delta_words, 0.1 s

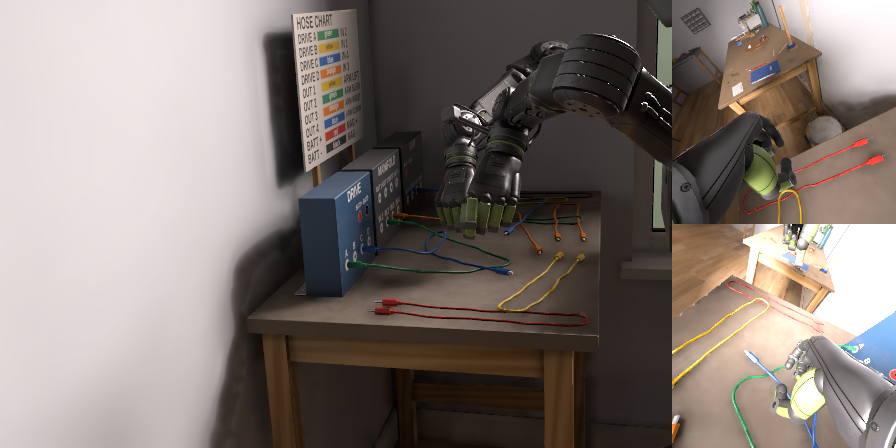R 235 443 1502, 18 98 -8, -44 1 -90, 13, tips 17 27 106, 17 67 107, 6 44 74, -10 40 66, -21 39 59. L 190 367 1237, -23 97 8, 31 0 95, 9, tips 18 -30 107, 18 -64 108, 7 -43 74, -10 -40 66, -21 -39 59. Base. Camera 504, -2 26 97, 100 7 0

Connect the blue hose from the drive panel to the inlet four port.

R left 1 away 1 close 1t500500500i500500500m500500500r500500500l500500500 L left 1 away 1 open 1t499501499i500500500m500499499r500500500l501500500 B488531499
